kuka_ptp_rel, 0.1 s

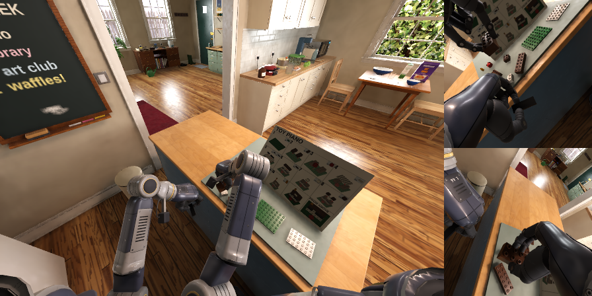R joints 106 -54 -111 109 -33 -91 -41, 461 -14 1067, 0 -1 -100, 89 46 0, 25, tips 14 26 124, 23 66 125, 5 66 124, -10 43 56, -22 42 51. L joints 25 14 -25 109 39 -99 -49, 413 119 974, 0 0 -100, -46 89 0, 4, tips 18 -33 107, 19 -59 108, 6 -45 63, -10 -43 56, -22 -42 51. Torso joints 684. Base. Camera 117 0 1553, 75 -1 -66, -1 -100 0

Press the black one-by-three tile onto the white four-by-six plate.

R: PTP_REL {A1 -0.22, A2 3.67, A3 -0.01, A4 1.13, A5 2.95, A6 -0.15, A7 1.63}
R: GRIP(10.5)
L: GRIP(0.0)
